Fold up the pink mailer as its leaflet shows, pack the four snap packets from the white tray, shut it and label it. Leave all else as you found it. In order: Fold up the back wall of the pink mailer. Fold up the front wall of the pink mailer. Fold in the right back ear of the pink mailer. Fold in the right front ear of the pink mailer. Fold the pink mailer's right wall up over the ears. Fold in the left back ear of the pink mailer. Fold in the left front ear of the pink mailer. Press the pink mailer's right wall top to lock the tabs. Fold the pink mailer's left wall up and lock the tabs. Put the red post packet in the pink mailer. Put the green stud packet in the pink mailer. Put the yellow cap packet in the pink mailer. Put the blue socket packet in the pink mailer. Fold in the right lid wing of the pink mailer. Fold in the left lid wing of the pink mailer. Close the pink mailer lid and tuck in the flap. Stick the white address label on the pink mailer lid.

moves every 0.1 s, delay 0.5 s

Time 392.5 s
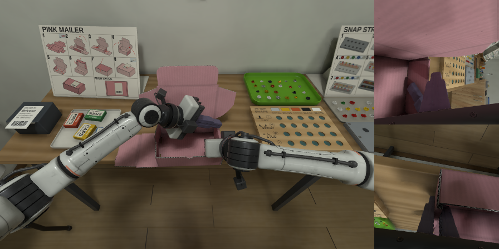C549 R527630343498577564400500497009e601571280 L527612349578553533549415520000e419588279 E500549

R500502500 L500512500
R500503500 L499512499
R500504500 L499514499
R500505500 L498518499
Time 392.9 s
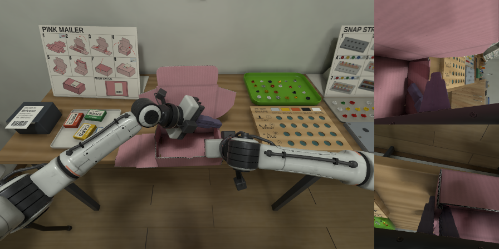C549 R527630342498577564400500497009e601571280 L527613350578553533549415520000e419588279 E500549

R500506500 L498521499
R500507500 L498524499
R500507500 L498527499
R500507500 L497529499
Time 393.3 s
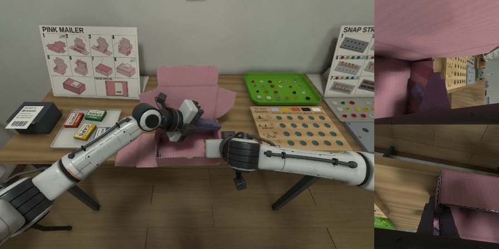C548 R527630343498576565400500497010e601571280 L527615350579552533548414519000e419590278 E500549

hold
hold
hold
R500504501
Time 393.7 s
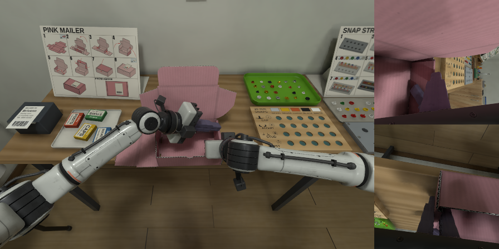C548 R528631343498576565400500497010e601572280 L528616350580549534546413518000e419591277 E500549

hold
hold
hold
hold
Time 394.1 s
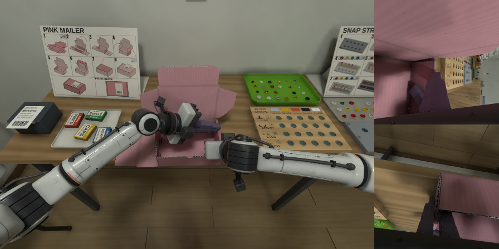C548 R527632343498576565400500497010e601572280 L527616350581548534545412518000e419591277 E500549

R500502501499500500495 L499510499
R500501501499500500495 L495494499
R500501501500500500495 L475482495e477488501
R500501501 L451474491e457486491
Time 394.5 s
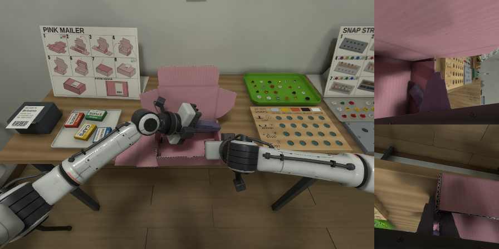C548 R527632343498576564400500497010e601572280 L527616350581548534545412518000e419591277 E500549

R500503501 L436478488e447485480
R500505501 L432486485e446485472
R500505500 L431492481e447484465
L431496478e449481459
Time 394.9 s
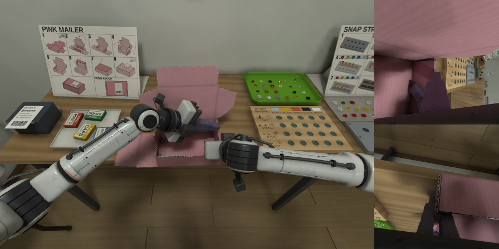C549 R527632342498577564400500497009e600572279 L522613348578553533549415520000e414588276 E500549

L432498476
L435500475499499499500
L445508475498492499500
L457516475496484500540
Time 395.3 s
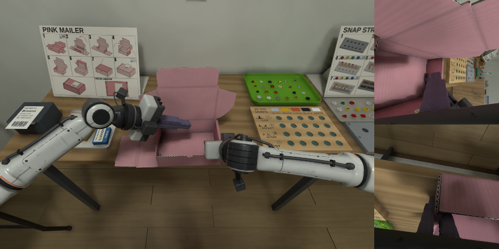C548 R527632343498577564400500497009e601572280 L494606342578553533549415520000e391582265 E500549

L473520479495480500540
L485520484496481500540
L491519485496482500540e496495479
L492519484495481500540e503513473
